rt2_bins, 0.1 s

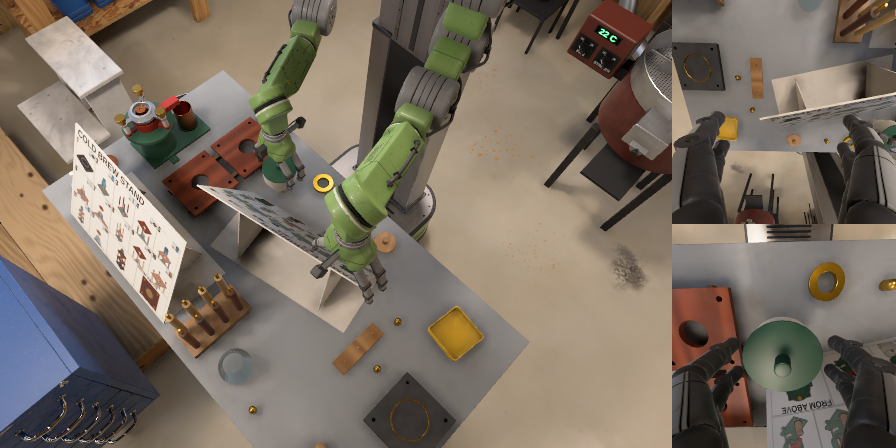R 377 -33 104, 0 0 -100, -1 100 0, 98, tips 19 -57 147, 18 57 147, -18 57 147, -18 -58 147. L 503 332 313, 0 0 -100, 0 -100 0, 126, tips 18 74 147, 18 -74 147, -18 -74 147, -18 74 147. Base. Camera 762 532 1188, -31 -29 -90, -72 70 3

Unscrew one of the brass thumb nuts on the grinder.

0 130 123 144 127 128 119 62 128 131 128 128 125 128 128 125 128 128 130 128 128 128 128 128 128 128 0 128 128 128 128 128 128 128 128 128 128 128 128 128 128 128
